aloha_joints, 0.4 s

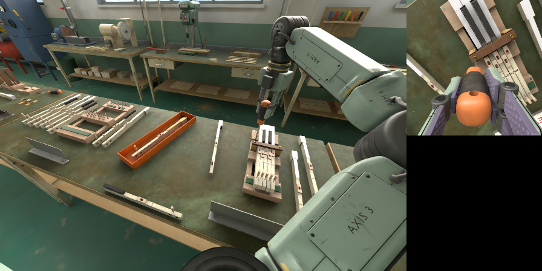R joints 45 116 -80 76 -67 105 68, 774 -21 240, 0 0 -100, -52 -86 0, 31. Torso joints 601. Base. Camera 235 29 539, 71 26 -66, 34 -94 0
[0.781, 2.016, -1.395, 1.330, -1.163, 1.829, 1.187, 0.26, 0.601, 0.000, 0.000, 0.000]

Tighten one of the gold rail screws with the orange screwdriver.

[0.781, 2.059, -1.458, 1.322, -1.114, 1.784, 2.060, 0.18, 0.601, 0.000, 0.000, 0.000]
